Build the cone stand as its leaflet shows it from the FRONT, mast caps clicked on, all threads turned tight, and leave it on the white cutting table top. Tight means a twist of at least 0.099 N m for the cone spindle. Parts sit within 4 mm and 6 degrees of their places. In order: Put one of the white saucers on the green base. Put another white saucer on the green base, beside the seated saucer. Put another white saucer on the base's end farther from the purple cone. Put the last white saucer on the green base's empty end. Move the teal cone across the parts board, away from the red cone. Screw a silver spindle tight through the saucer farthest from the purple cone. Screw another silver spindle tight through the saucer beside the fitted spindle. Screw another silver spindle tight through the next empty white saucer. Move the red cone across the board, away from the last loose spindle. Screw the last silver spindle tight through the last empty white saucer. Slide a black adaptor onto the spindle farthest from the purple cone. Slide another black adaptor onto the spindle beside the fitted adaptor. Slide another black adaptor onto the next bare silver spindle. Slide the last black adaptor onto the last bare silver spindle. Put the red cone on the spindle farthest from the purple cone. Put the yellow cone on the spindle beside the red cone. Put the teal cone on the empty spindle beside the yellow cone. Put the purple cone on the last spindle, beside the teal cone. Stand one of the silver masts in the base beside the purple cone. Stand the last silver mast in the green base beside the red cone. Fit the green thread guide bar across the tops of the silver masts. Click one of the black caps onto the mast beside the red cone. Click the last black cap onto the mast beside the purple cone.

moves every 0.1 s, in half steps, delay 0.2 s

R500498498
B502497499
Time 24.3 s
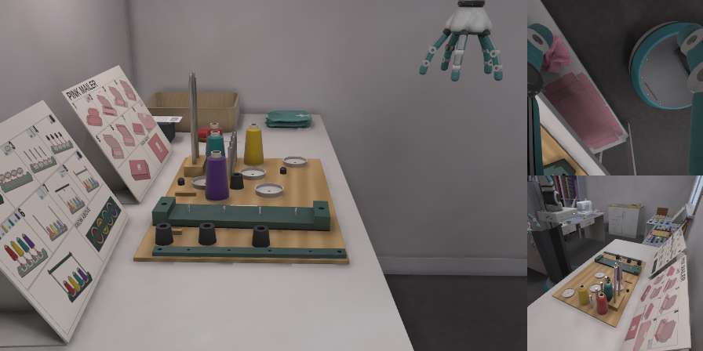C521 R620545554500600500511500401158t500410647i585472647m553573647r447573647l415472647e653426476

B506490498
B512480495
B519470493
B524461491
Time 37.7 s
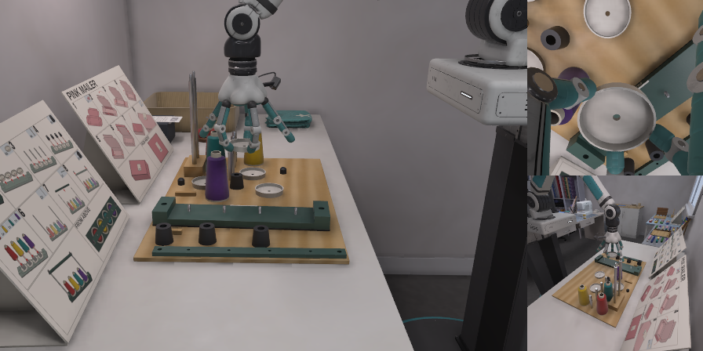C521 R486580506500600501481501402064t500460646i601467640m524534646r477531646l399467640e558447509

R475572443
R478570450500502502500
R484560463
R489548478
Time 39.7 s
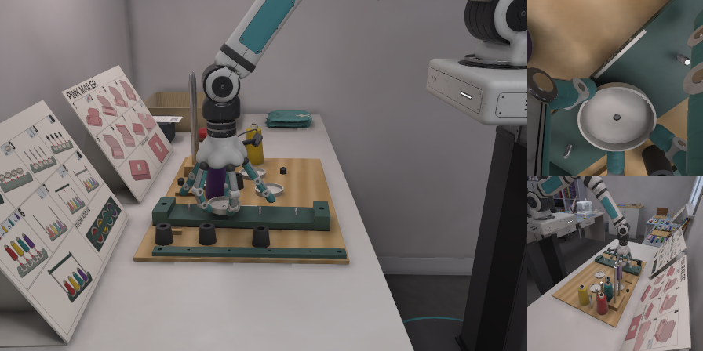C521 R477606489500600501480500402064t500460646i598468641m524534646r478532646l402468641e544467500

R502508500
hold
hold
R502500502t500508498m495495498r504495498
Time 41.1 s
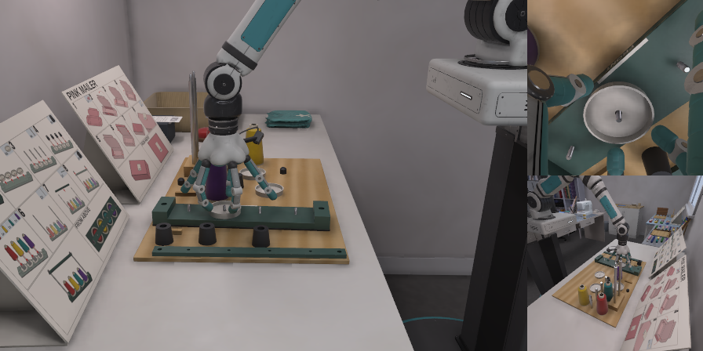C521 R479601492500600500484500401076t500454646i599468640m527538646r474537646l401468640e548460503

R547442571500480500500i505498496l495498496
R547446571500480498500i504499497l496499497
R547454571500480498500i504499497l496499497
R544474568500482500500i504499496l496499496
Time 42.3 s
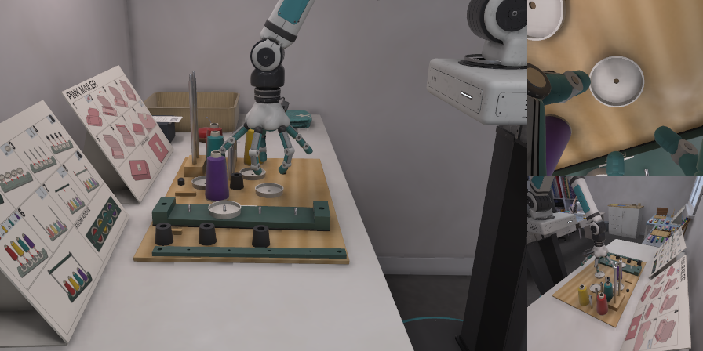C521 R501600526500600500518499402080t500452646i613463629m528539646r472539646l387463629e554452521

hold
hold
hold
hold
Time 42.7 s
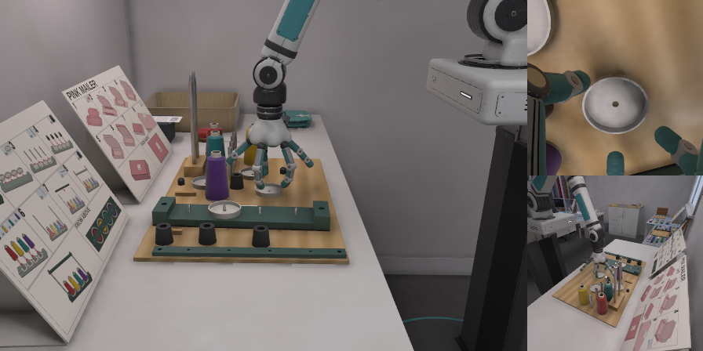C521 R502606528500600500519500402080t500452646i613463629m528539646r472539646l387463629e552454522

R500498502
hold
hold
hold
R502506498
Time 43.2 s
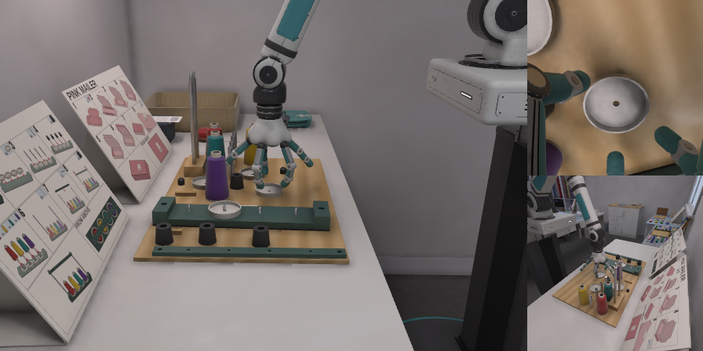C521 R502606528500600500519500402080t500452646i613463629m528539646r472539646l387463629e552454522

R503514496
R502522498
R502524500
R502520502
R502516500
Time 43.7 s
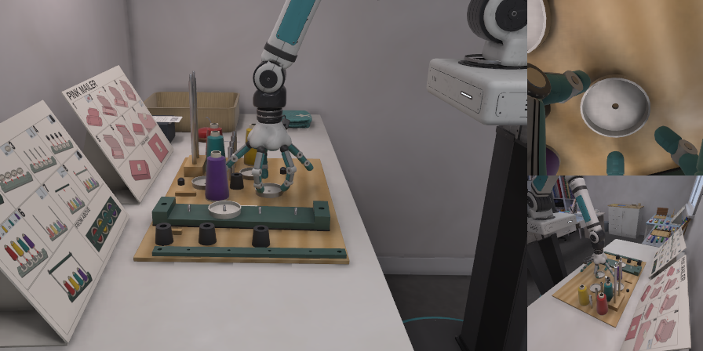C521 R502610527500600500519500402080t500452646i613463629m528539646r472539646l387463629e550458522

R502508500
hold
Rm501500501r499500501
hold
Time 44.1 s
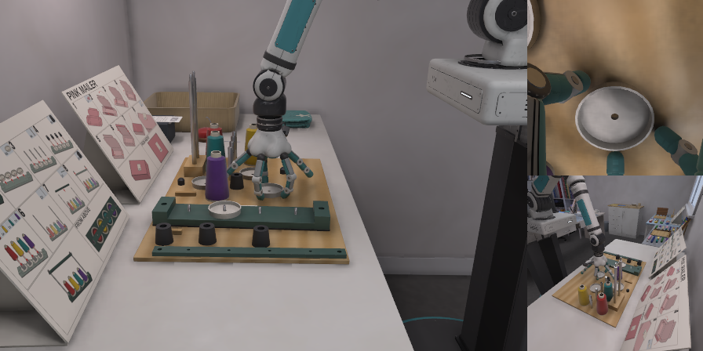C521 R502612527500600500519500402080t500452646i613463629m528539646r472539646l387463629e549459522

Rt500501500m500499500r500499500
Rt500504500m497496500r502496500
Rr503496500
Rt500504500m497496500r503496500
Rt500504500m497496500r503496500
Rt500504500m497496500r503496500
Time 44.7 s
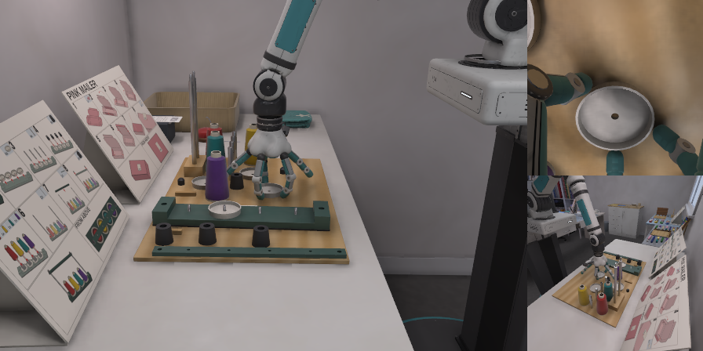C521 R502612527500600500519500402073t500456646i613463629m526536647r474536647l387463629e549459522

Rt500504500m497496500r503496500
Rt500499500m501500500r501499500
Rt500504499i499500501m498497499r502497499l501500501
Rt500509498i495502504m496494498r504494498l505502504
R502494502t500512496i494502505m493491497r506492497l506502505
R502468502i494502505l506502505
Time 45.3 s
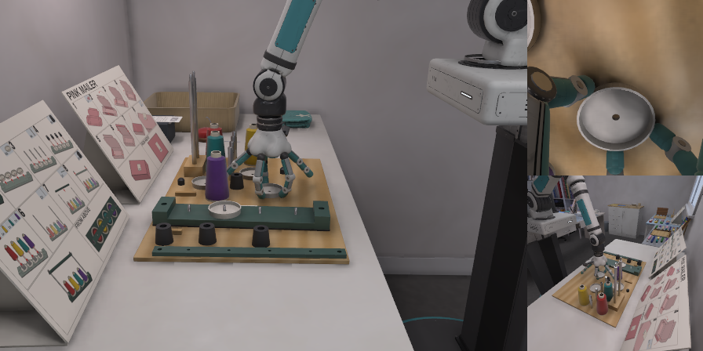C521 R502612527500600500519500402066t500458647i612463630m524533647r476532647l388463630e549459522

R500438500498500502500t500511497i494502505m493491497r506492497l506502505
R501410494498496502500i494502505m494490497l506502505
R502398488500494500500i494502504l506502504
R499396480500490498500i494502504l506502504
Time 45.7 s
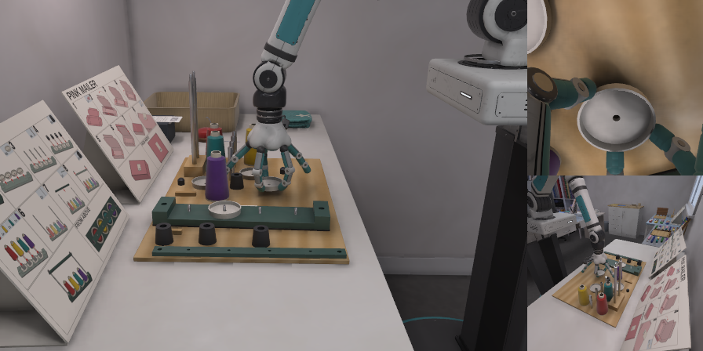C521 R502604527500600499519499402065t500460646i605466636m524533646r477532646l395466636e555451521

R498404473500488498500i493502504l507502504
R496432465500484500500i493502504l507502504
R495464455500478500500i493502504l507502504
R492502438500470500500i494502503l506502503
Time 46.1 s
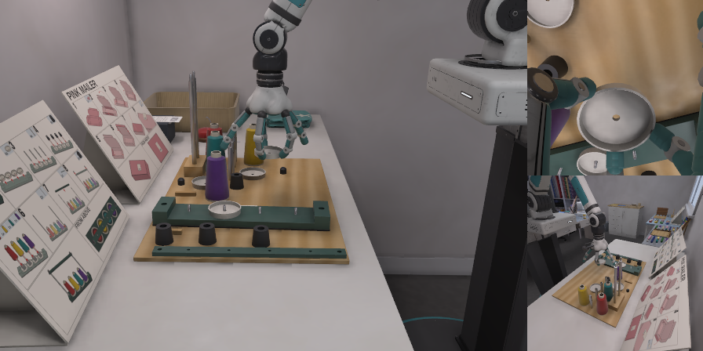C521 R502582522499600500527500404064t500460646i597468641m524533646r477532646l403468641e566440517

R490532425500464500500
R490550415498462500500
R490554413498460500500
R491556417500462500500
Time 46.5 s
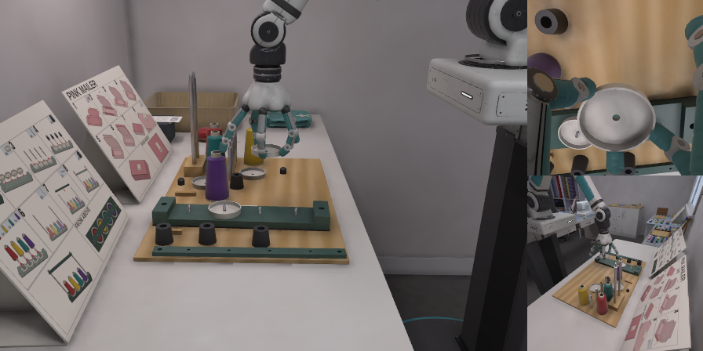C521 R499585508500600500549500413064t500460646i590471644m524533646r477532646l410471644e562444509

R492556426500466502500
R495554446498474502500
R497546467498484500500
R498526486
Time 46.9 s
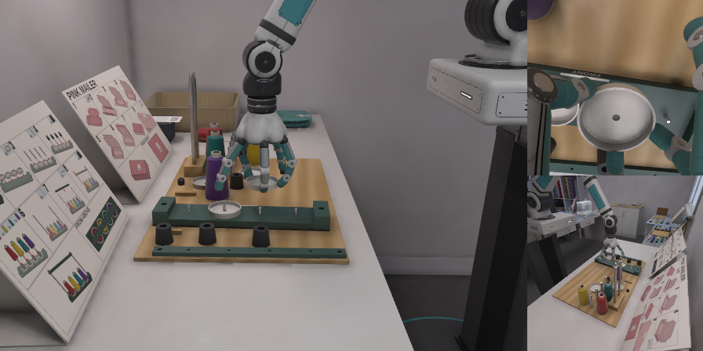C521 R497598490500600500570500429064t500460646i590471644m524533646r477532646l410471644e554453500

R502506498500498502500
R502498502
hold
hold
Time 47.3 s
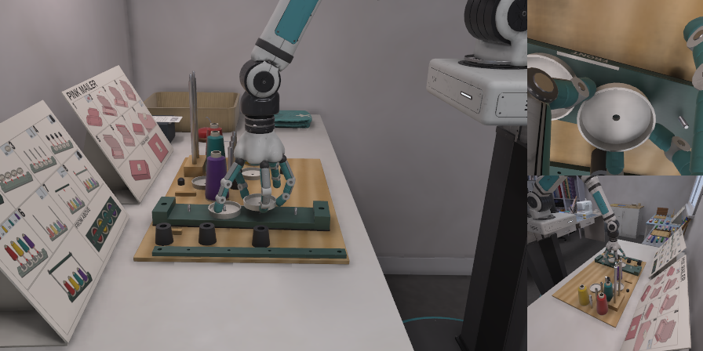C521 R497603487500600500574500433064t500460646i590471644m524533646r477532646l410471644e552455499

R502498502
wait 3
R503496505
hold
R502498502
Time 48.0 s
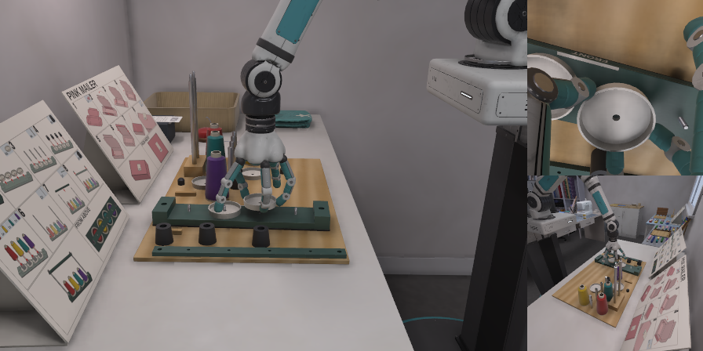C521 R497603487500600500574500433064t500460646i590471644m524533646r477532646l410471644e553455499

hold
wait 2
R502500500
R500502500
R500504500
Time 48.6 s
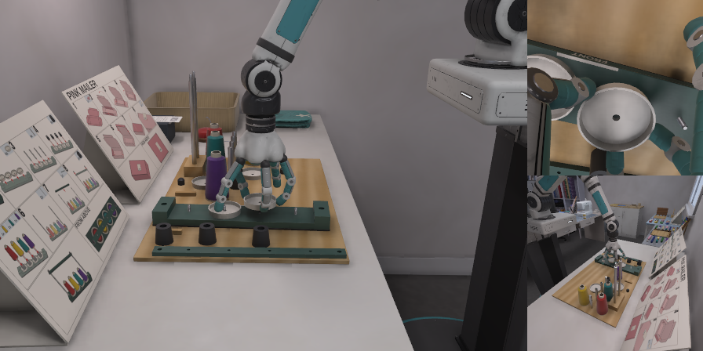C521 R497603487500600500574500433064t500460646i590471644m524533646r477532646l410471644e552455499

R502506502
R502508502
R502508502
R502508500
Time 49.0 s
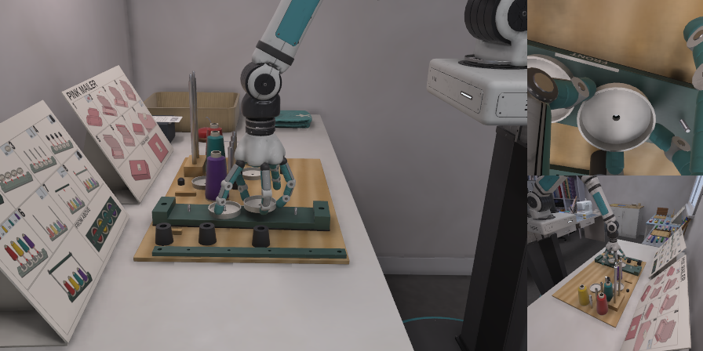C521 R497604487500600500574500433064t500460646i590471644m524533646r477532646l410471644e552456499

R502508500
R502508502
R502510502
R502510502
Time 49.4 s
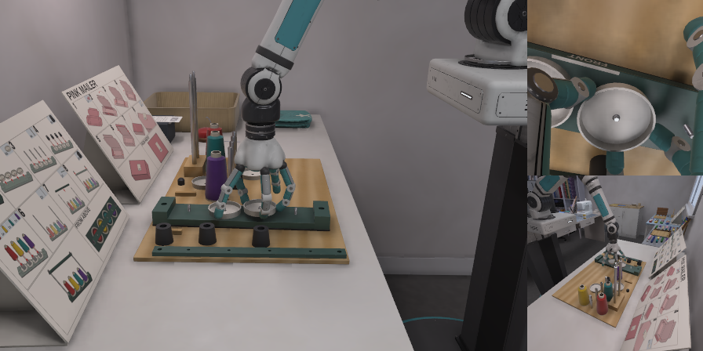C521 R496607487500600500574500433064t500460646i590471644m524533646r477532646l410471644e550458499

R502506500
R502502502
R502502502
hold
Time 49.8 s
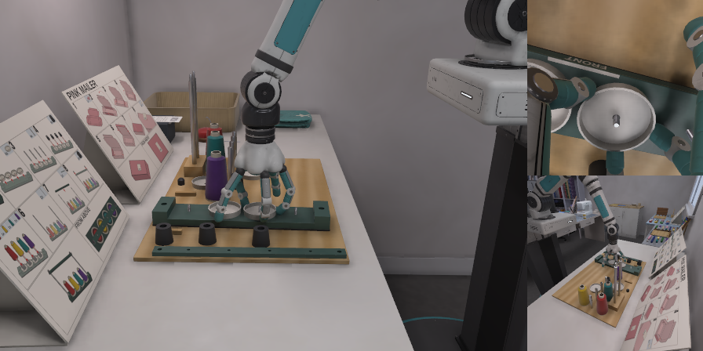C521 R496608487500600500574500433064t500460646i590471644m524533646r477532646l410471644e550459498

hold
R502500502t500506498m497496499r503497499
R502498502500502500500t500499500m499500500r500499500
Rm500501500r500501500
Rm500501500r500501500
R502496500t500499500m501501500r499501500
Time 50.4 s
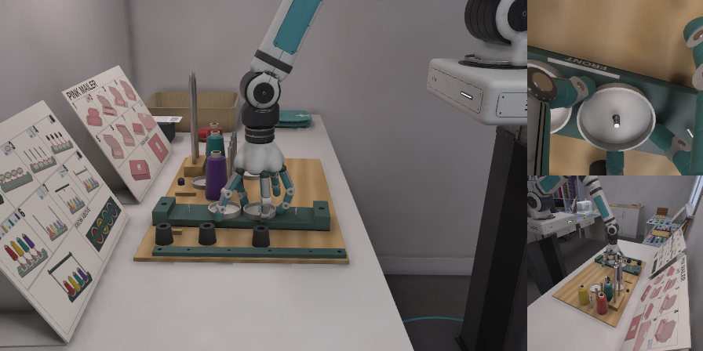C521 R496608487500600500573500432067t500458647i590471644m524534646r476532646l410471644e550459498

R502490502498502502500m501501500r499501500
R496468512498508500500t500495500i501500499m503504500r497504500l499500499
R488442524500514500500t500495500i511497494m503504500r496505500l489496494
R475426542500528500500i516495490l484495490
R466420557500542500500r498503500
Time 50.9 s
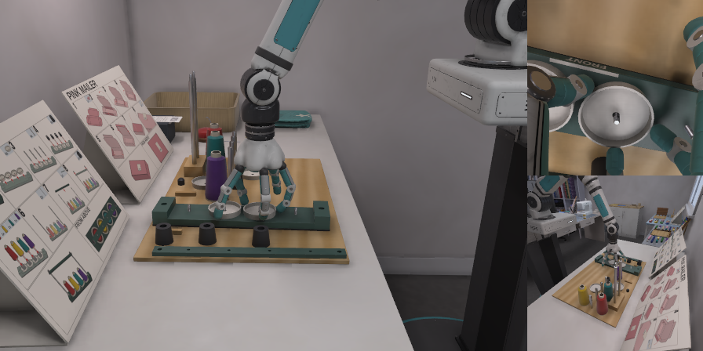C521 R495604489500600499571499429073t500455647i591471644m526536647r474535646l409471644e552455501

R459422566500550500500i510497493l490497492
R458426570500552500500i507498495l493498495
R455430574500556498500i505498496
R453436577500558498500i504498496l497499498
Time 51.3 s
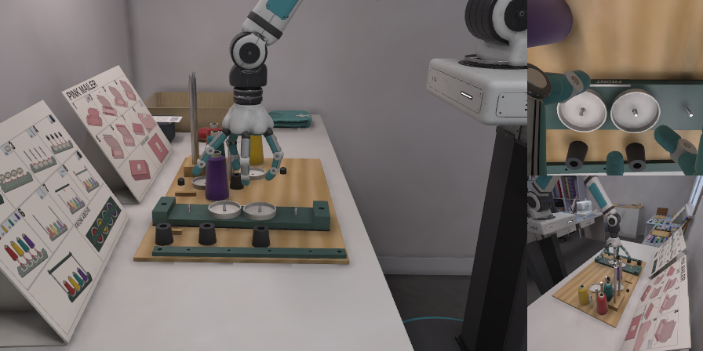C521 R488587501499600499545500411080t500452647i607466634m528539647r472539647l393465634e557448509

R451442579500560500500l497499498
R451444579500560500500i502499498
R450444581500560500500
R450444581502562500500
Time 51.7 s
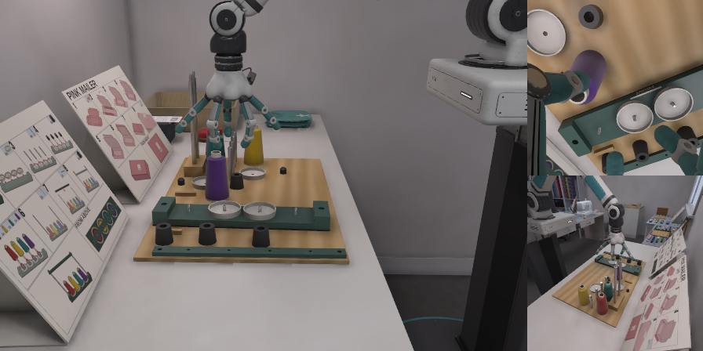C521 R477574517500600499502499400080t500452647i612464630m528539647r472539646l387464630e557448516

R453452577502560500500
R456464572500554500500
R467492553500540500500
R483522532500524500500
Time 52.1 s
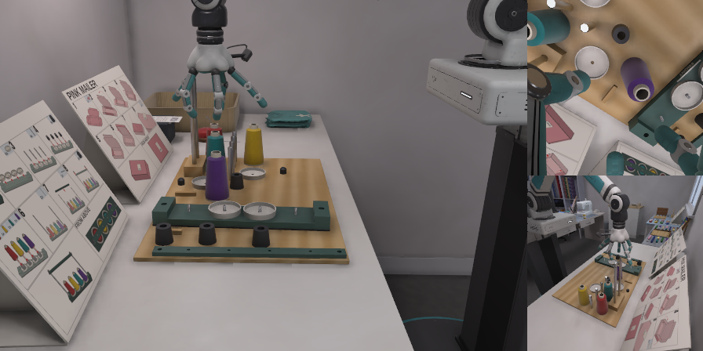C521 R466563534500600500458500409080t500452647i613463629m528539647r472539646l388464631e554452523

R494560511l498499498
R500590502
R502606500
R502606500
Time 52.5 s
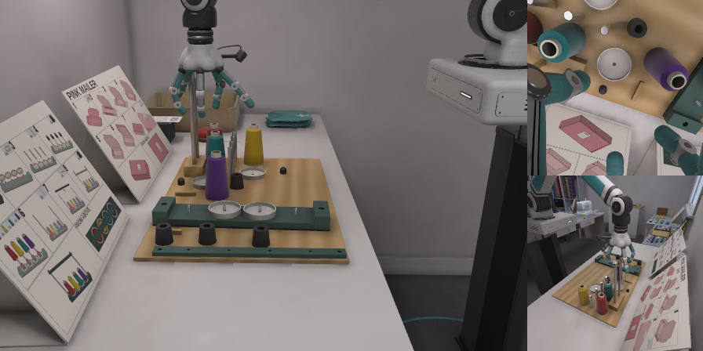C521 R462571540500600499444500417080t500452647i613463629m528539647r472539646l388464630e549460526

R502602500
R502596500
R502580500
R502560500l501500500
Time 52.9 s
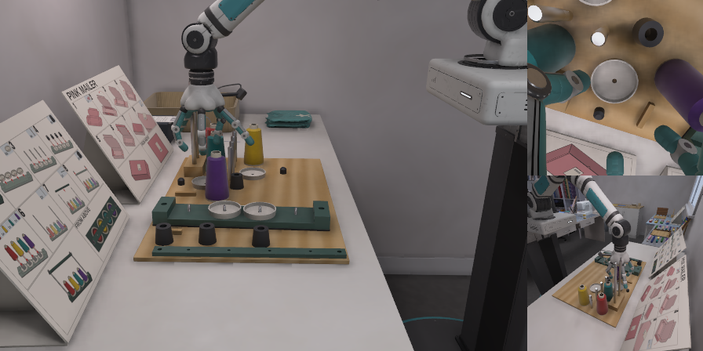C521 R462594540501600499445500417080t500452647i613463629m528539647r472539646l387463629e542472527

R504532501
R502508500
hold
Rl499500500
